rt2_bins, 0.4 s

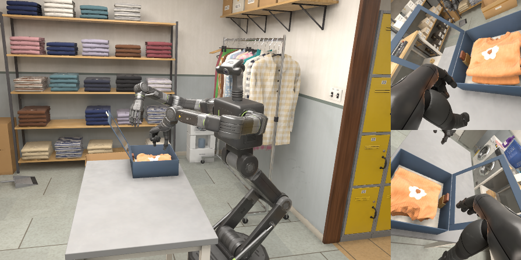R 480 -354 232, 0 1 -100, 50 87 0, 96, tips 15 -12 123, 21 105 124, 4 106 126, -13 106 121, -28 104 103. L 482 35 200, 4 -4 -100, -44 89 -5, 36, tips 15 -12 124, 15 -81 125, 6 -43 74, -10 -40 66, -22 -39 59. Base. Camera 998 1548 713, -41 -87 -26, -91 42 4

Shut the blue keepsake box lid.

0 128 128 128 128 128 128 0 128 128 128 128 128 128 128 128 128 128 128 128 128 128 128 126 161 124 122 153 143 160 128 128 128 128 128 128 128 128 128 128 128 128 128 128 128 128 128 128
